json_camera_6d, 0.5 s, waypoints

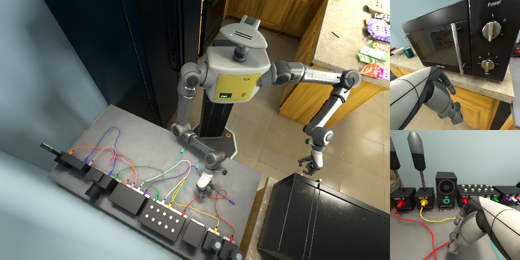R 79 372 1096, 27 76 60, -78 53 -32, 10, tips 17 32 122, 18 69 124, 7 47 80, -11 43 71. L 634 229 1118, -39 54 75, -32 -84 44, 10, tips 17 -32 123, 18 -70 124, 7 -47 81, -11 -43 71. Base. Camera 1229, 4 -47 -88
{"right": {"position": [0.079, 0.372, 1.096], "rotation": [0.559, 0.381, -0.736, -0.785, 0.530, -0.321], "gripper": 0.010, "thumb": [0.017, 0.032, 0.122], "index": [0.018, 0.069, 0.124], "middle": [0.007, 0.047, 0.080], "ring": [-0.011, 0.043, 0.071]}, "left": {"position": [0.634, 0.229, 1.118], "rotation": [-0.861, 0.070, -0.503, -0.324, -0.838, 0.438], "gripper": 0.010, "thumb": [0.017, -0.032, 0.123], "index": [0.018, -0.070, 0.124], "middle": [0.007, -0.047, 0.081], "ring": [-0.011, -0.043, 0.071]}, "base": [0.000, 0.000, 0.000]}

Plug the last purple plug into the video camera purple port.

{"right": {"position": [0.210, 0.417, 1.135], "rotation": [0.738, 0.201, -0.644, -0.555, 0.724, -0.410], "gripper": 0.010, "thumb": [0.017, 0.032, 0.122], "index": [0.018, 0.069, 0.124], "middle": [0.007, 0.048, 0.081], "ring": [-0.011, 0.043, 0.071]}, "left": {"position": [0.634, 0.229, 1.118], "rotation": [-0.862, 0.071, -0.503, -0.324, -0.839, 0.437], "gripper": 0.011, "thumb": [0.017, -0.031, 0.123], "index": [0.017, -0.070, 0.124], "middle": [0.007, -0.047, 0.081], "ring": [-0.011, -0.043, 0.071]}, "base": [0.000, 0.000, 0.000]}
